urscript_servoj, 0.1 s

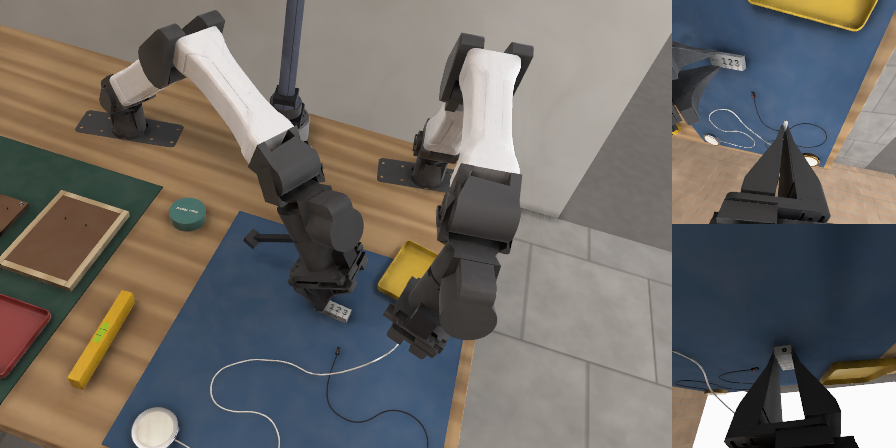R joints 50 48 62 41 81 -21, 401 130 868, 18 47 -87, -96 29 -5, 19. L joints 2 31 70 66 75 -18, 480 255 947, 20 -27 -94, 39 90 -17, 3. Camera 896 133 1621, -66 0 -75, -12 99 11
servoj([0.8810, 0.8393, 1.0864, 0.7141, 1.4150, -0.3724]) # right
rq_move(191) # right
servoj([0.0327, 0.5454, 1.2190, 1.1568, 1.3066, -0.3180]) # left
rq_move(245) # left

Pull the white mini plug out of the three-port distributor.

servoj([0.8810, 0.8406, 1.0847, 0.7153, 1.4150, -0.3724]) # right
rq_move(154) # right
rq_move(255) # left
